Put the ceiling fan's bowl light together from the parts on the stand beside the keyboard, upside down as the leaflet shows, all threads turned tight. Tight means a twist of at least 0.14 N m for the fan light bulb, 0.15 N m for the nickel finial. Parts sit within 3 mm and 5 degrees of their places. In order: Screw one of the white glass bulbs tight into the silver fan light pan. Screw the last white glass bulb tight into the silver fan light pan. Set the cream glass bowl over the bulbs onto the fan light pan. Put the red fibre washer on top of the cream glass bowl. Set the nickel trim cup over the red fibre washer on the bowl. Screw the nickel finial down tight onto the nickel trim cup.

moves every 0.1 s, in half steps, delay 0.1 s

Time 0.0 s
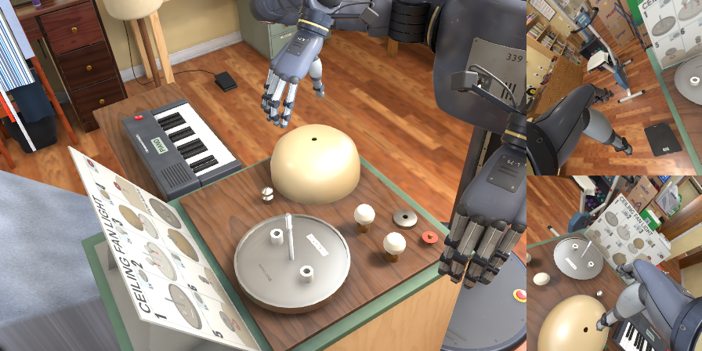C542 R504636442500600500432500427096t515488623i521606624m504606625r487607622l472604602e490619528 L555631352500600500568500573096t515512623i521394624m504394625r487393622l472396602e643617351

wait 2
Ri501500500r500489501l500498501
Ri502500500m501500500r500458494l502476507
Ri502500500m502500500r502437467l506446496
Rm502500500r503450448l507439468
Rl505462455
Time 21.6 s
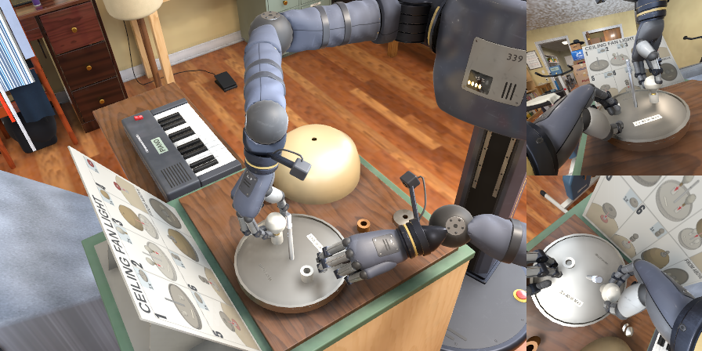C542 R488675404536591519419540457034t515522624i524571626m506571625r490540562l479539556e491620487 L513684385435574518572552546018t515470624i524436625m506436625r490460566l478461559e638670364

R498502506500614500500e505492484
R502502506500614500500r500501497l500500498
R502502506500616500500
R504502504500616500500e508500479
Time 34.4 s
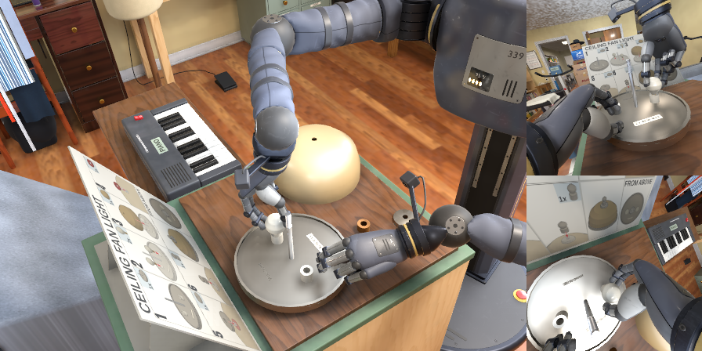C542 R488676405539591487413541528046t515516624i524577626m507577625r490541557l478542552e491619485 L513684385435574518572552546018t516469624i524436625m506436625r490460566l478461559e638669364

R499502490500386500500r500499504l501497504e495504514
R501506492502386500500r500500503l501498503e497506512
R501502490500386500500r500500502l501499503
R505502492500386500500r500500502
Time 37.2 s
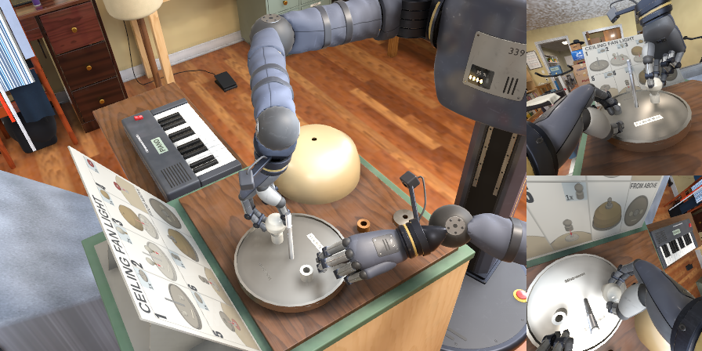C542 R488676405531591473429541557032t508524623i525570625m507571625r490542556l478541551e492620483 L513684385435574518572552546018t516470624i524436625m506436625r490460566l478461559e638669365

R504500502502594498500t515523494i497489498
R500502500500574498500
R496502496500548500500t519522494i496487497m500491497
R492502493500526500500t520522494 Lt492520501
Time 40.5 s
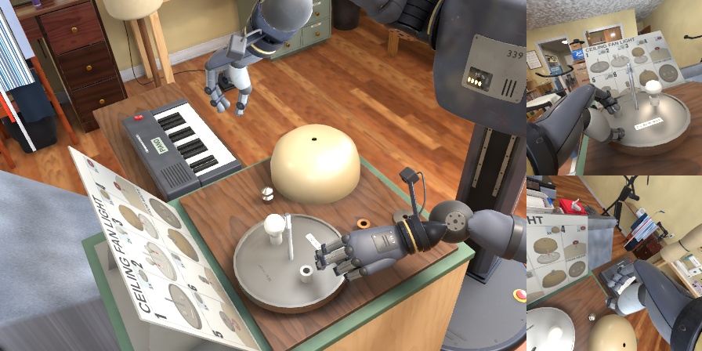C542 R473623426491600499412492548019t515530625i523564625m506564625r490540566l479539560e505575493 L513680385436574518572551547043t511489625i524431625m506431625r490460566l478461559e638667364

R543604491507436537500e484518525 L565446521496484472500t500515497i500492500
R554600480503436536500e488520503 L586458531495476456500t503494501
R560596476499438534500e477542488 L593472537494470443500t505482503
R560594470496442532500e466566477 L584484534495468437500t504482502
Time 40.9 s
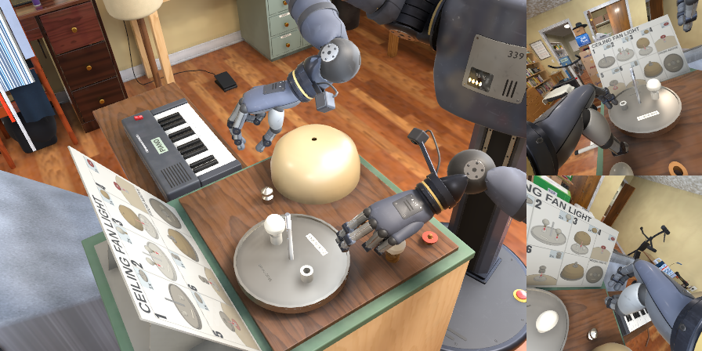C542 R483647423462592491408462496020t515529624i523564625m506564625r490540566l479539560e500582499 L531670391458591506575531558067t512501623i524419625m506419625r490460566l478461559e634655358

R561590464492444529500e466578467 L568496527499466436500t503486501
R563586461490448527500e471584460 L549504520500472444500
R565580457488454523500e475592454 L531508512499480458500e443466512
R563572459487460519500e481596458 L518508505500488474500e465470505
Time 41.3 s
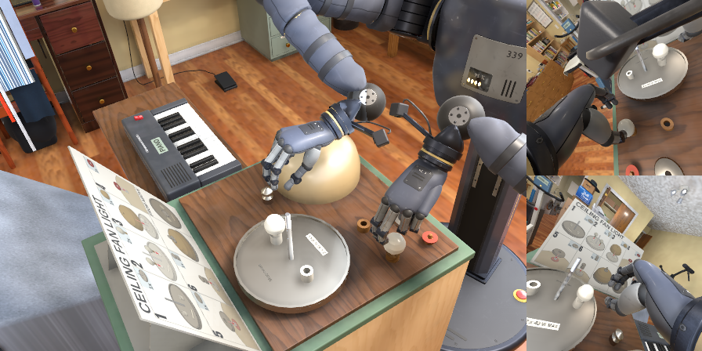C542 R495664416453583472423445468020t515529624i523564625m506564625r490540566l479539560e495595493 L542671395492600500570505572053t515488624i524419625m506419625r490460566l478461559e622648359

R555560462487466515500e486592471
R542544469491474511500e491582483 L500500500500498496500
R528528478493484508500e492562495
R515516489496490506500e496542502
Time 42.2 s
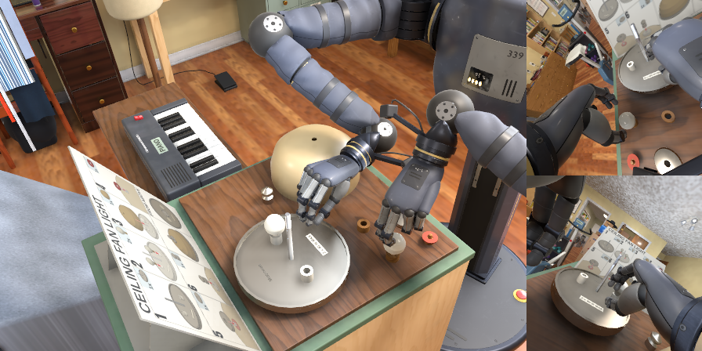C542 R507676406453574453440433456020t515529624i523564625m506564625r490540566l479539560e491619486 L544672395500600500567500574053t515487624i524419625m506419625r490460566l478461559e618644360

hold
hold
hold
R502498500
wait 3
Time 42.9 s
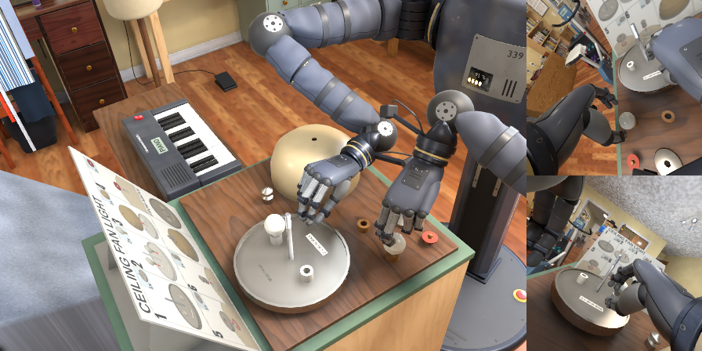C542 R507676406453574453440433456020t515529624i523564625m506564625r490540566l479539560e491619486 L544672395500600500567500574053t515487624i524419625m506419625r490460566l478461559e618644360

R500506500 L500508500
R500516500 L500518500e504502494
R500526498e498534504 L500534500e507496492
R502532498e498546506 L502544500e508506497
R500528500 L500542500e510514499
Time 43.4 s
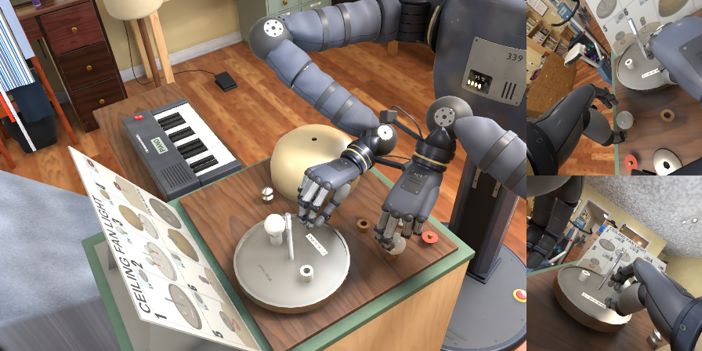C542 R507680406453574453440434456020t515529624i523564625m506564625r490540566l479539560e491625487 L544677395500600500567500574053t515487624i524419625m506419625r490460566l478461559e619645359

R500522502 L502538500t500497500i500504500m500504500
R502514500 L502526500t500496500i500505500
R502510500 L500514500i500505500m500505500
Lt500496500i500505500m500504500
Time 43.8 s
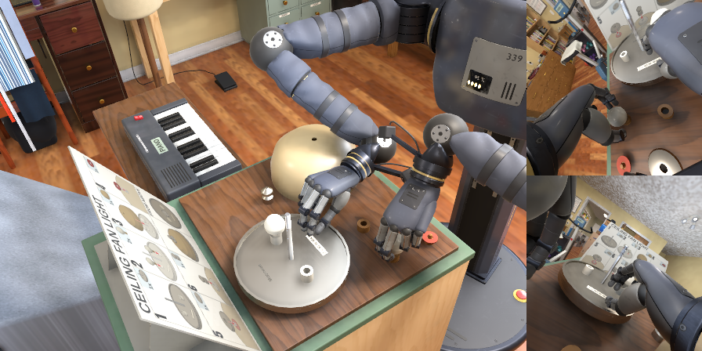C542 R507684406453574452440433456017t515532624i523564625m506564625r490540566l479539560e491628486 L544684395500600500567500574046t515484624i524423625m506423625r490460566l478461559e620648360

R498506498t500496501 Lt500496500i500505500m500504500
R498506498t500495501 Lt500496500i500505500m501504500
Rt500494501 Lt500496500i500504500m501504500
Rt501494502 Lt500496500i500505500m500504500
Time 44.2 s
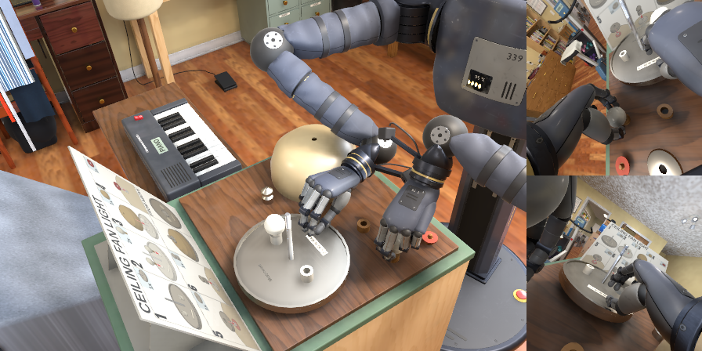C542 R508684406453574452440433456016t515533623i523564625m506564625r490540566l479539560e491628486 L544684395500600500567500574037t515481625i524429625m506428625r490460566l478461559e620648360

Rt501493502 Lt500501500i500499500m500505500
Rt501492502 Lt500496500i500501500m500501500
Lt501491498i499504499m500502499r500500498l501500498
Rt501491502 Lt501486498i499506499m500503499r500500497
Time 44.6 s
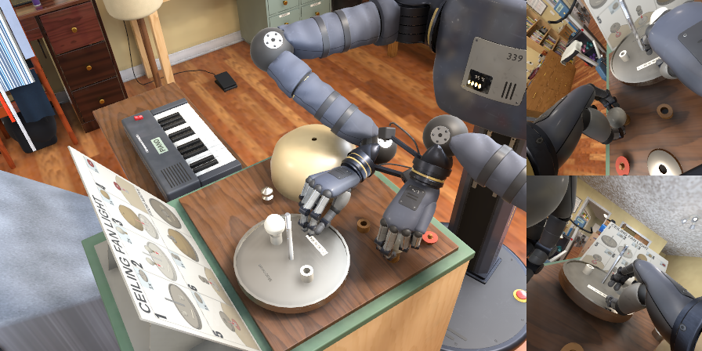C542 R507684406453574452440433456016t515533624i523564625m506564625r490540566l479539560e491628486 L544684395500600500567500574036t515481625i524429625m507430625r490460566l478461559e620648360

Rt501490502 Lt501490498i499505499r500500497l501499497
Lt500490498i500506499m500505498r500500497
Rt501489502 L498502498m500506498r500500497l501500498
Lr500500497l500500498
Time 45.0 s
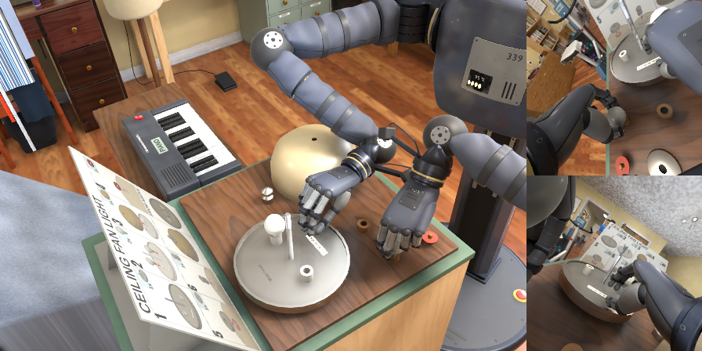C542 R507684406453574452440433456017t515532624i523564625m506564625r490540566l479539560e491628486 L544684395500600500567500574034t515478624i524430625m507430625r490460562l479460556e620648360

Rt501488502 Lt501489498i499506499r500500497l500500498
Ll500500498
Rt501488502 Lr500499497l500499498
Rt501487502 L500496498t501488498l500499498
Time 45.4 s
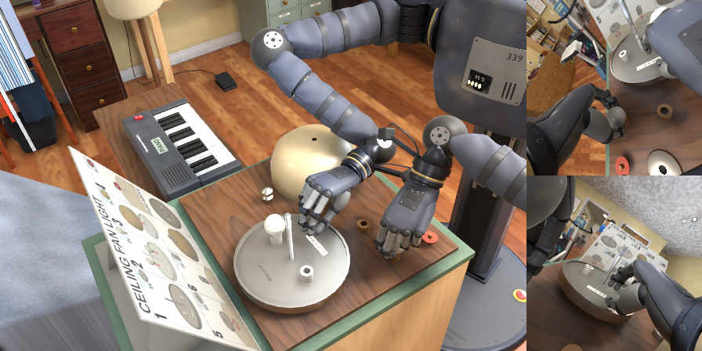C542 R507683406453574452440433457017t515531624i523564625m506564625r490540566l479539560e491628486 L544684395500600500567500574033t515479624i524430626m507430625r490460559l479460553e620648360

R500510498 L500486498l500499498
R500512498t501487502 L498478500i499507499r500499499
R500514498t501486502 L498476500l500499499
R500516498 L496474498500498500500i499507498m499506498r500499499
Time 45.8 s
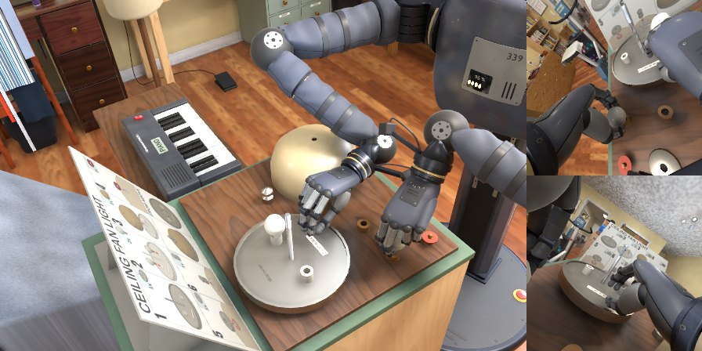C542 R507684406452574452440433457017t515532624i523564625m506564625r490540566l479539560e491628486 L544680395500600500567500574033t515479624i524430626m507430625r490459557l478459551e619646360

L492472495500496500500t502487497r499499499
R498516498t500484503 L473470488500488500500r499499499e473474506
Rt500483503 L443470480500476500500t502486497e451452514
Rt501482503 L416472472500466500500e430434527
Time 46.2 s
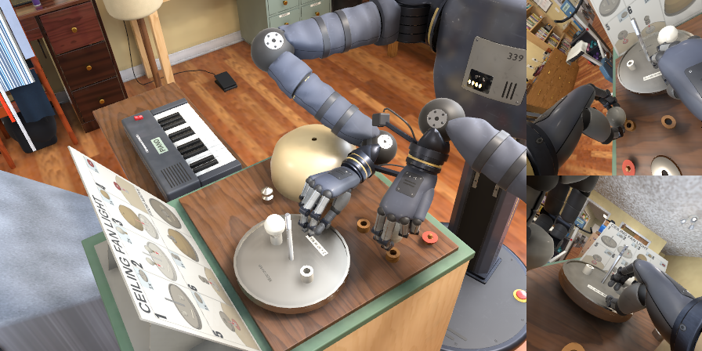C542 R508684406452574452440433457016t515533623i523564625m506564625r490540566l479539560e491628486 L540674394500600500561500579033t515478624i524430625m506430625r490458556l478458551e616643360

Rt501481503 L400478466500456500500e417424542
L396482464500450500500e411434558
Rt500480503 L398486464500448500500e412460572
Rt500479503e500506498 L406492467500448500500e416464582
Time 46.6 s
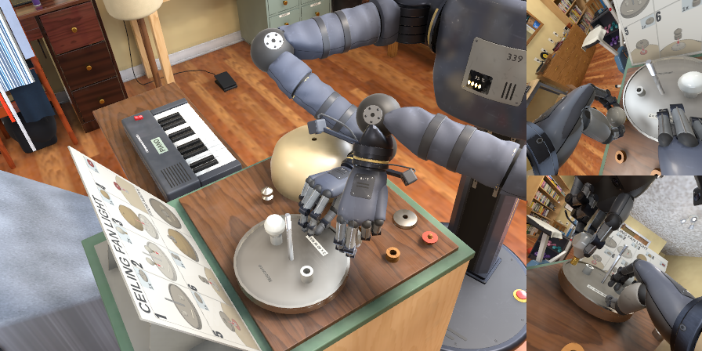C542 R507684406452574452440433457016t516533624i523564625m506564625r490540566l479539560e491629486 L517669386501600500527499596033t515478624i524430625m506430625r490458556l478458551e595627373

L420496472498452500500e423470588
Rt500478502 L438494477498460502500e442484580
L457498485500472502500
Rt499477502 L475502488500484502500
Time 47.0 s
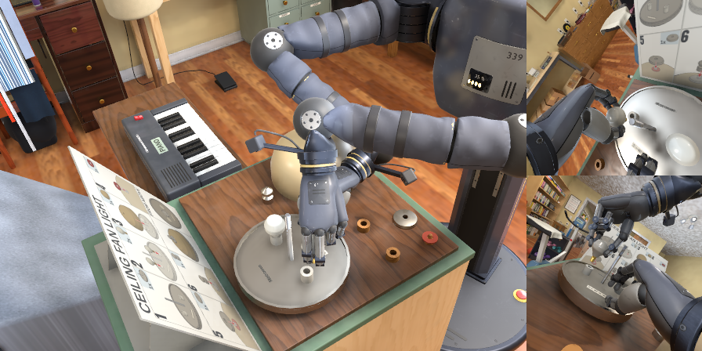C542 R507684406452573452440433457017t516532624i523564625m506564625r490540566l479539560e491628486 L503668382501600501498499600033t515478624i524430625m506430625r490458556l478458551e581623391

Lt500487498r500499500
Rt499476502 L496502496498498500500
hold
Rt499475502
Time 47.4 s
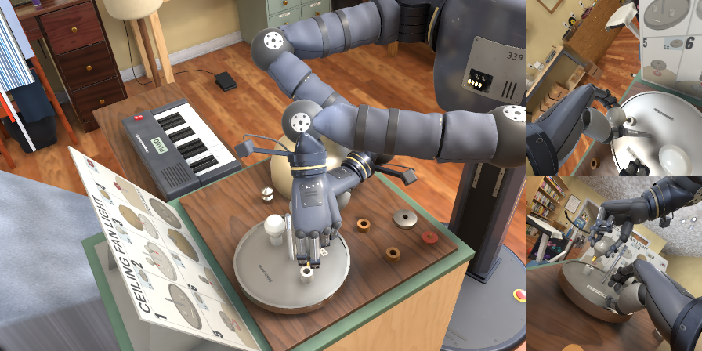C542 R507684406452573452440433457017t515532624i523564625m506564625r490540566l479539560e491628486 L502668381500600500495500600033t514478624i524430625m506430625r490457556l478458551e580623393

hold
Rt499475502
hold
Rt499475502
hold
Rt499474502
L498504498
Rt498474502
hold
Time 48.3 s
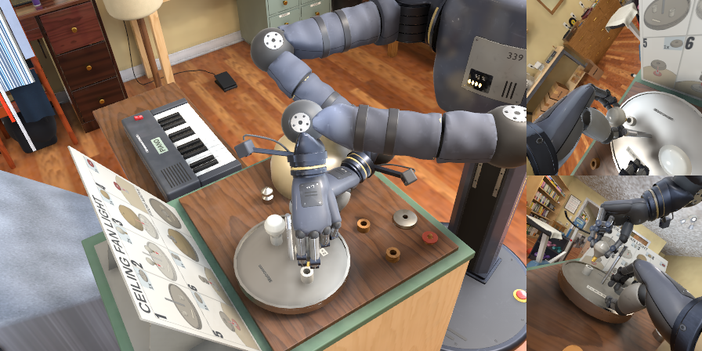C542 R507683406452573452440433457018t516531624i523564625m506564625r490540566l479539560e491628486 L502668381500600500495500600033t514478624i524430625m506430625r490457556l478458551e580623393

hold
Rt498474501 L496504498504500500500
L496506496506500500500
Rt498474501 L496510494508500501500
Rt498474502 L498514494508500501500
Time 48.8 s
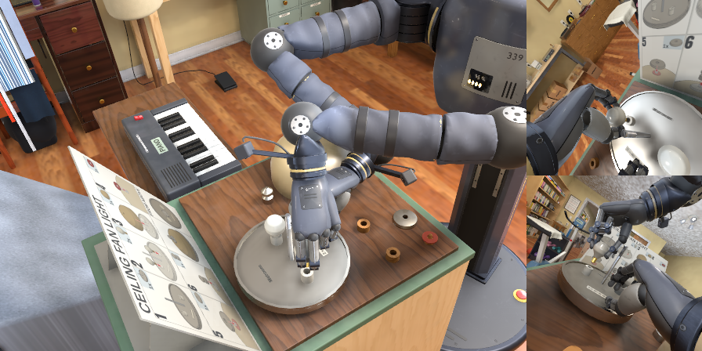C542 R507683406452573451440433457019t516530623i523564625m506564625r490540566l479539560e491628486 L501669381500600503495497600033t514478624i524430625m506430625r490457556l478458551e580623393

L498518496
L498518498502500498500
L498518498
L498516498
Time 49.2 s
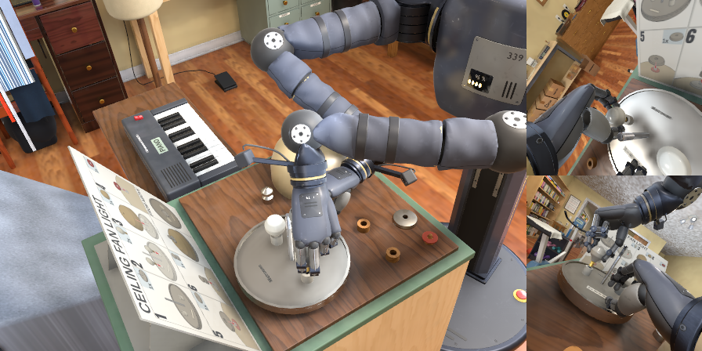C542 R507683406452573451440433457019t516530623i523564625m506564625r490540566l479539560e491628486 L502673381501600506495494600033t514478624i524430625m506430625r490457556l478458551e580625393

Rt498475502 L498512498
L498508498
L498506498
hold
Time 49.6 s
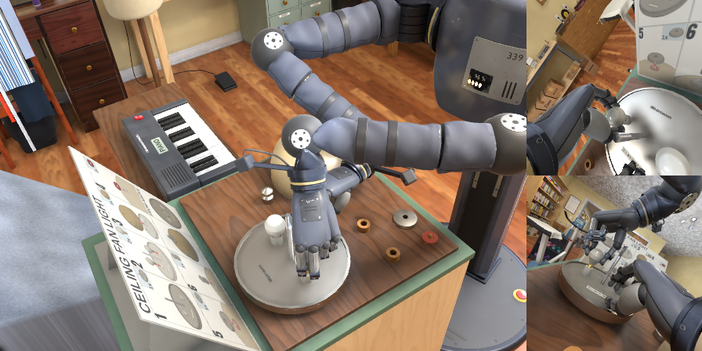C542 R507683406452573451440433457019t516530623i523564625m506564625r490540566l479539560e491628486 L501674380501600506495494600033t514478625i524430625m506430625r490457556l478458551e580626393

hold
Rt497476502
hold
Rt497476503
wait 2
L498508498
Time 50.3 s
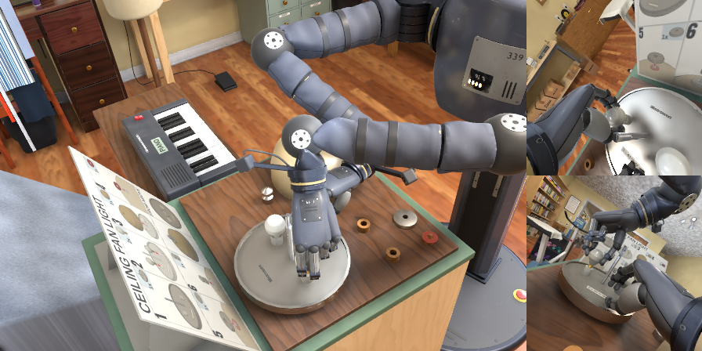C542 R507683406452573451440433457018t515531625i523564625m506564625r490540566l479539560e491628486 L502674381500600506495494600033t514478625i524430625m506430625r490457556l478458551e580626393

L498514498500504500500
Rt497475501 L496512498502528500500
L496508498502556500500
L496508498502582500500e552498426
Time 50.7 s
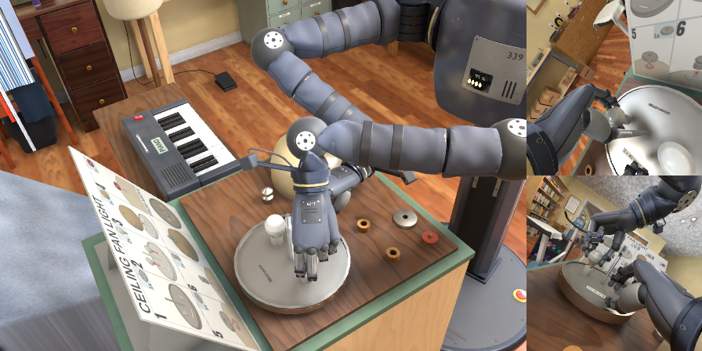C542 R507683406452573451440433457018t516531625i523564625m506564625r490540566l479539560e491628486 L501675381501600506509494599033t514478625i524431625m506430624r490457556l478458551e582627390

Rt497475501 L496508500502598500500t501487497i498506499m501505499
L496508500502606500500
L496508502502608500500
Rt497475501 L498508502500606500500e545516457
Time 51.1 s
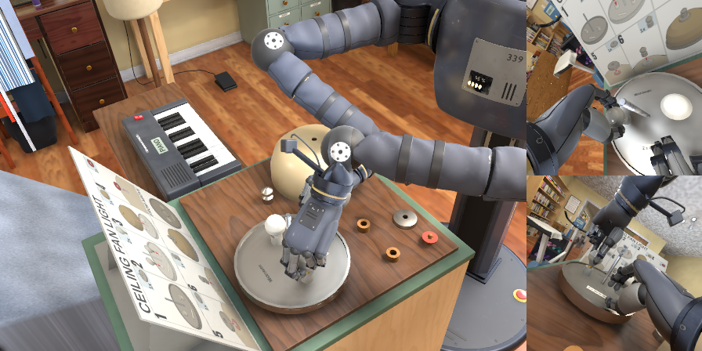C542 R507683406452573451440433457018t515530624i523564625m506564625r490540566l479539560e491629486 L501675381505600503579494561033t515479624i523431625m506430624r490457556l478458551e596629372

L498508502502602500500e534512470
L498508502502596500500e519512483
L498508502502592500500e506516496
L498508502502586500500t500494499i500503499m500502499e493516508
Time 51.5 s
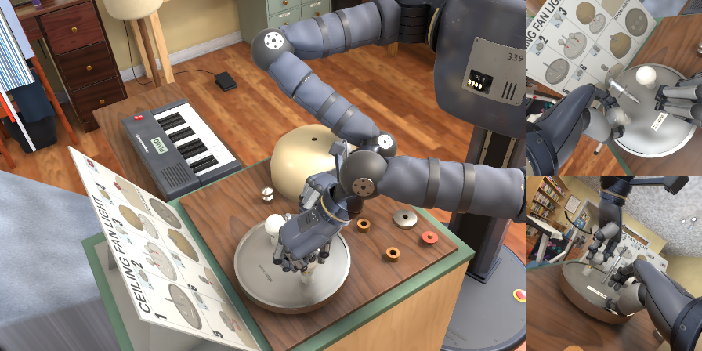C542 R507683406452573451440433457019t515530624i523564625m506564625r490540566l479539560e491628486 L501675381506600499600493494033t515478624i523430625m506430625r490457556l478458551e601631368

L498508502502578500500t500501500i500501500m500501500e481518519
L498506500502542502500t500501500i500498500m500499500
L498506500504488504500t500502500i500497500m500497500
L498500498502446502500t500503500i500495500m500496500
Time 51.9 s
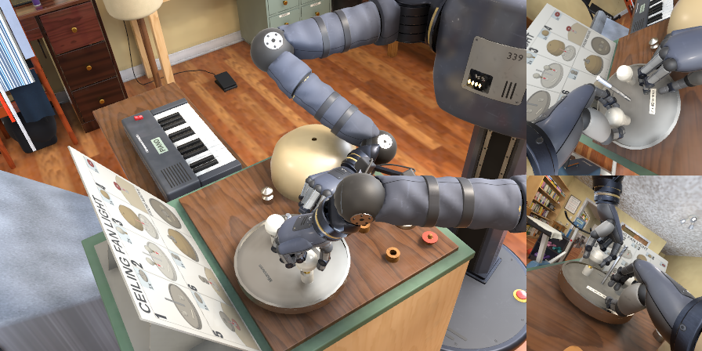C542 R507683406452573451440433457019t515530624i523564625m506564625r490540566l479539560e491628486 L501676381505600497593495463036t514481624i523430625m506430625r490457556l478458551e599633370

L498500498500422494500t500505500i500494500m500494500r500501502l500501501
L496498498501412488500t501504500i500495500r500500504l500500503
Rt498476502 L494500498503408486500t501502500m500496500r500501504l500501503e472464520
L494498496503406488500m500498501l501502506
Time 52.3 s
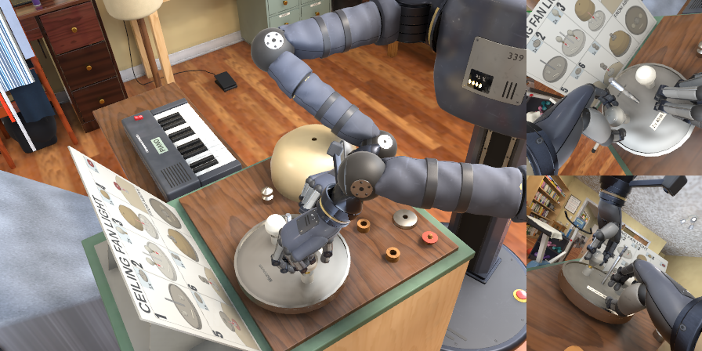C542 R507683406452573451440433457019t515530624i523564625m506564625r490540566l479539560e491628486 L502676381510599503597490520046t515485624i523423625m506423625r490457559l478459553e600629369

L496498494505404488500r500503504
L496500494509404489500r500502504l500500503
L498500496511406491500r500501505l500500502e456488549
Rt497477502 L500500496511406493500i501500500r500500502
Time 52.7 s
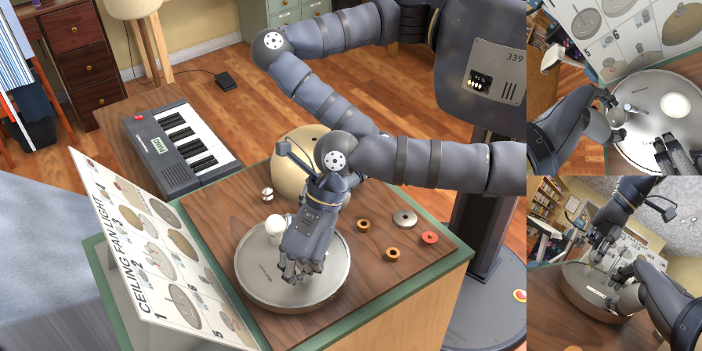C542 R507683406452573452440433457019t515530624i523564625m506564625r490540566l479539560e491628486 L501675381511598516560480578048t515485624i523422625m506422626r490460564l478460558e592625376

L500500494513404493500r500500502
L502502496512410495500t500495500i500504500m500505500
L502502498512420499500
L502502498508436501500t500495500i500505500m500506500
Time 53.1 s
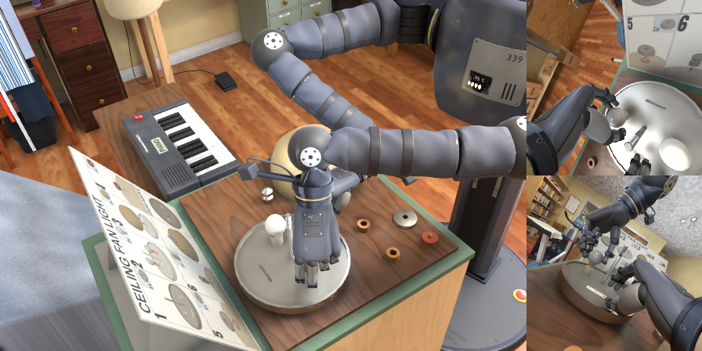C542 R507683406452573451440433457019t516530624i523564625m506564625r490540566l479539560e491629486 L502675380496595530490470595041t515482624i524425625m506425626r490460566l478461559e582624390

L502502498506458498500t500496500i500504500m500506500
Lt500496500i500504500m500506500
L496502498502506500500t500501500i500499500m500501499
L496502498500530500500t500496499i500501500m500502499r500500499l501500500e513490481
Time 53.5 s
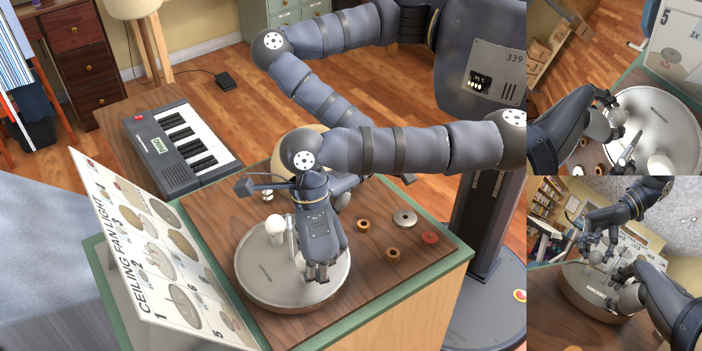C542 R507683406452573451440433457019t515530624i523564625m506564625r490540566l479539560e491629486 L502675380491595531473468591036t515480625i524428625m506429626r490460566l478461559e580624393

L494502498500558500500t501491498i499504499m500504498r500500497l501500498
L492500497500582500500t500492499i500504500
Rt497478502 L492502499502596500500i500504499m500506498r500500497l501500497
L492502501502604500500t500493499r500500497
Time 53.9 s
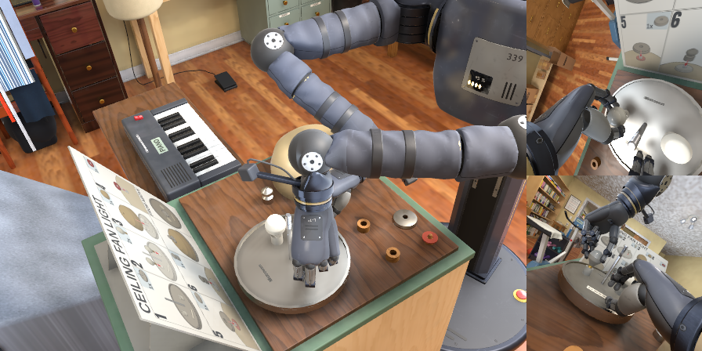C542 R507683406452573451440433457019t515530624i523564625m506564625r490540566l479539560e491628486 L502675380510594531527467591035t515478624i524428625m506429625r490460563l479461557e585624385

L492502501500608500500r500500497l501500498
R498518502e500504498 L492500503500610502500t500491498i499505499r500500497l500500498e516504479
L494500506502610502500t500490498m500506498r500500497l500500498e507504486
L496500506502608500500m500507498l500500498
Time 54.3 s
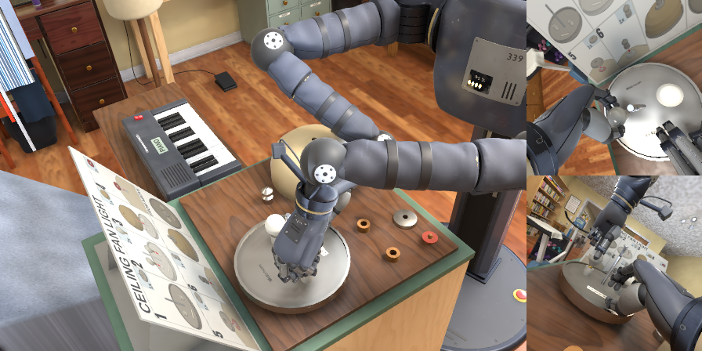C542 R507683406453573452440433457019t515530624i523564625m506564625r490540566l479539560e491628486 L501675380530594515585467542034t515478624i524429625m506429625r490461560l479460554e588625381

L497500508500608500500t500490498r500499498l500499498
Rt498478503e500508498 L497502508500602502500r500499498l500499498e487496517
L500500506502588500500e482490523
L500500502500550500500t500494499i500503500m500504499
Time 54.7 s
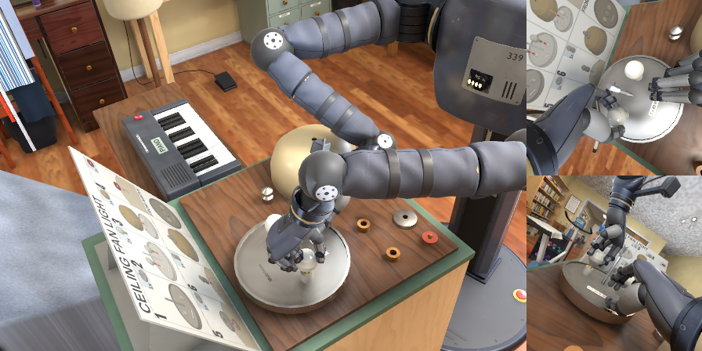C542 R508683406453573452440433457018t515531624i523564625m506564625r490540566l479539560e491628486 L501675381532594491591467474034t515478624i523429625m506429625r490460557l478459552e585625385

L498500498500490500500t500499500i500501500m500501500r500500501l500501501
L498500496500438500500t501501500i500498500m500499500
L499500492500408500500t501502500i500497500m500497500
Rt497477501 L499502490500394500500t502503500i500496500m500497500
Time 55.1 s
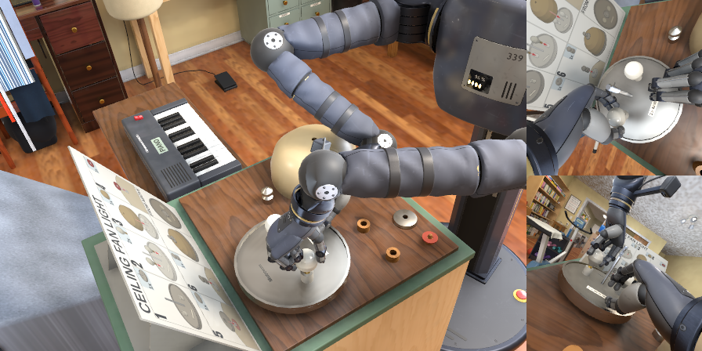C542 R508683406452573451440433457018t515531625i523564625m506564625r490540566l479539560e491628487 L501675381533595502594467505038t515480624i524427625m506427626r490460558l478460553e587625382

L499502490500390500500t500504500i500495500m500495500r500500502l500500501e507482492
L501502492500392498500t500504500i500497500r500500504l501501502e496480506
L502502494500392498500i500498500r500501504l501500505e489486515
L502502496500390500500r500500502
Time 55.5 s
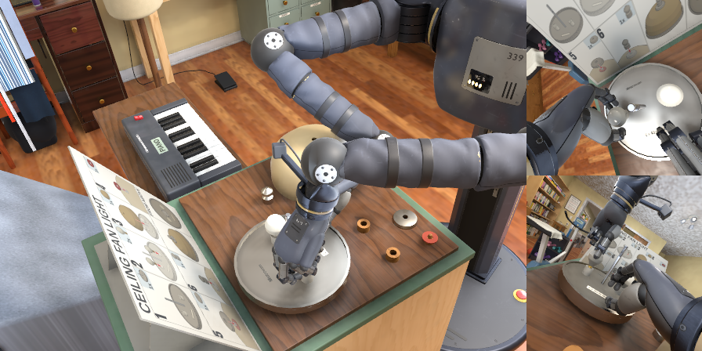C542 R508683406452573451440433457018t515531624i523564625m506564625r490540566l479539560e491629486 L501675381521594525561467572046t515484624i524423625m506422626r490460562l479461555e587622382

L502502494500390500500r500500502
L502502496500396500500t500495500i500505500m500506499r500499504l500500503
L504504498500408498500
L502502500500426498500t500495500i500505500m500505500
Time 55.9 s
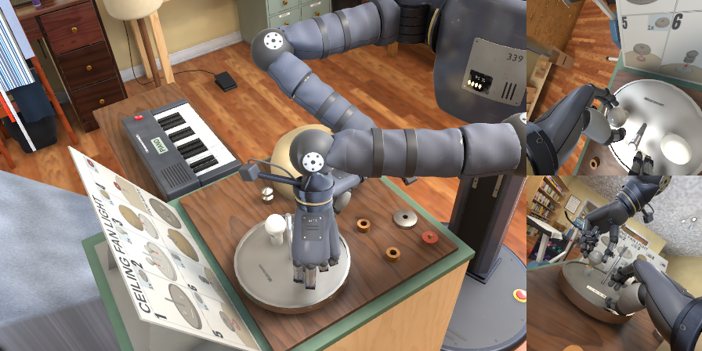C542 R507683406452573452440433457018t515531624i523564625m506564625r490540566l479539560e491629487 L502675380497594533494467594040t515481624i524426625m506426625r490460566l479461560e582622389

L500502500500452498500t500496500i500505500m500504500e484494531
Rt497476501 L500504498500474498500t500496500m500505500
Lt501500500i499500500m500501500
L500502500500498500500t501495499i499501499m500502499r500500499l500500499
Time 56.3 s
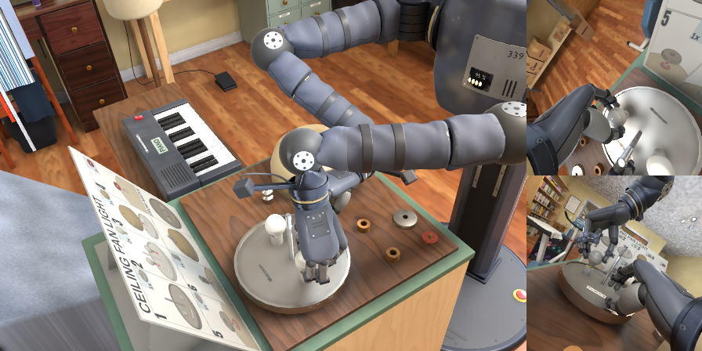C542 R507683406452573452440433457019t515530623i523564625m506564625r490540566l479539560e491628486 L502675380490594531471467590036t515480624i524429625m506429626r490460566l479461560e580621393

L498502500t501490498i499503499m500503499r500500497l500500497
Lt501489498i500505499m500505498l501500497
Rt497477502 L498502498500506500500r500500497
L498502498500514500500t501489498i500506499m500506498r500500497l501499497
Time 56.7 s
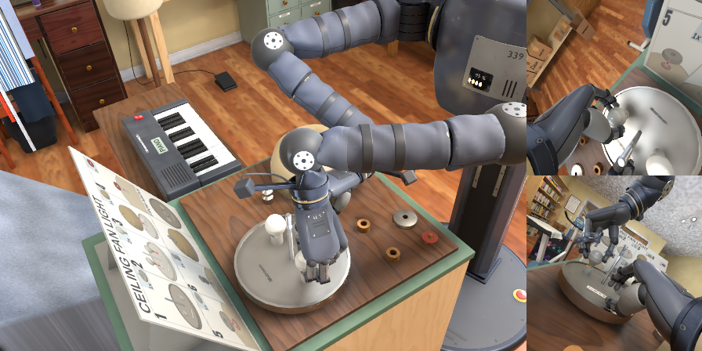C542 R507684406452573451440433457019t516530623i523564625m506564625r490540566l479539560e491628486 L502675380490595531472467590034t515478624i524428625m506429625r491460563l479461557e580621393

Rt496477503 L496502498500532500500m500505499
L494502498500558500500r499500497l500500498
L492502497500580500500t500489498r499500497l500500498
L492502499500596500500
